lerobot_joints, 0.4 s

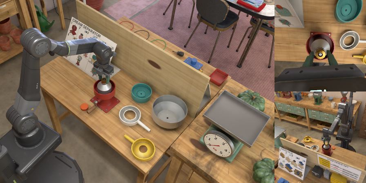R joints 12 31 82 0 67 167, 526 -166 209, 0 0 -100, 1 -100 0, 44. Torso joints 423. Base. Camera -333 -876 1423, 56 31 -76, 55 -84 6
{"j1.pos": 12.1, "j2.pos": 30.7, "j3.pos": 82.0, "j4.pos": 0.2, "j5.pos": 67.1, "j6.pos": 167.4, "grip.pos": 40, "t1.pos": 423.3, "forward.pos": 0.0, "left.pos": 0.0, "turn_left.pos": 0.0}

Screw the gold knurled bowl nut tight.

{"j1.pos": 12.2, "j2.pos": 30.8, "j3.pos": 81.9, "j4.pos": 0.2, "j5.pos": 67.3, "j6.pos": 131.7, "grip.pos": 40, "t1.pos": 423.3, "forward.pos": 0.0, "left.pos": -0.1, "turn_left.pos": 0.0}
